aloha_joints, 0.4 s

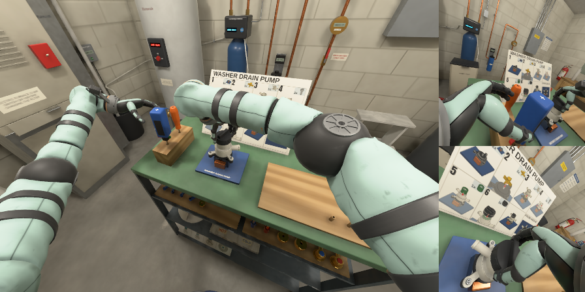R joints 114 5 -82 49 114 -126 155, 585 83 141, 0 1 -100, 68 -73 -1, 52, tips 13 6 105, 20 71 105, 6 71 105. L joints 65 55 -6 41 147 -113 39, 615 355 191, -30 -85 -43, -95 30 6, 70, tips 13 2 105, 20 -80 105, 5 -81 105. Torso joints 194. Base. Head 10 32. Camera 183 19 478, 72 14 -68, 17 -99 -3
[1.139, 0.956, -0.101, 0.715, 2.570, -1.974, 0.683, 0.86, 0.013, 0.002, 0.105, 0.020, -0.080, 0.105, 0.005, -0.081, 0.105, 1.996, 0.095, -1.429, 0.851, 1.991, -2.196, 2.706, 0.65, 0.013, 0.006, 0.105, 0.020, 0.071, 0.105, 0.006, 0.071, 0.105, 0.194, 0.000, 0.000, 0.000, 0.170, 0.560]

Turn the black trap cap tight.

[1.141, 0.955, -0.102, 0.710, 2.570, -1.975, 0.681, 0.87, 0.013, 0.002, 0.104, 0.020, -0.081, 0.105, 0.005, -0.080, 0.105, 1.993, 0.098, -1.427, 0.857, 1.989, -2.193, 2.701, 0.71, 0.013, 0.003, 0.105, 0.021, 0.074, 0.105, 0.006, 0.073, 0.105, 0.194, 0.000, 0.000, 0.000, 0.170, 0.560]
